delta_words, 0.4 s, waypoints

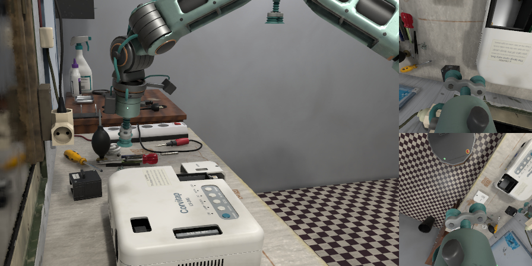R 182 15 1023, 0 100 0, -48 0 -88, 40. L -157 261 852, -13 98 13, 14 15 -98, 40. Camera 1154, 1 28 96, 100 -2 0

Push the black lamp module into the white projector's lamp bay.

R right 0 L left 74 down 71 away 62 tipaway 2 ccw 8 tipleft 2
